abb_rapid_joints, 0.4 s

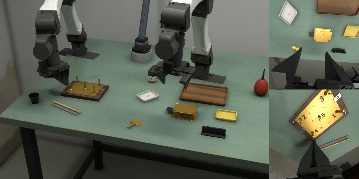R joints 20 31 81 65 86 42, 412 -132 53, 4 8 -100, 38 92 9, 0. L joints 0 24 73 82 88 -1, 398 297 133, 2 -3 -100, 2 100 -3, 75. Camera 1464 643 742, -79 -37 -49, -41 91 -1
T_ROB_R: MoveAbsJ [19.6,31.0,80.7,64.9,86.4,42.2], vmax, fine, tool0;
T_ROB_R: g_MoveTo 0.4;
T_ROB_L: MoveAbsJ [-0.3,23.7,72.8,82.2,88.0,-1.2], vmax, fine, tool0;
T_ROB_L: g_MoveTo 75.0;

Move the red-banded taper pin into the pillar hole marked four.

T_ROB_R: MoveAbsJ [19.9,30.5,81.5,64.8,86.2,42.6], vmax, fine, tool0;
T_ROB_R: g_MoveTo 0.0;
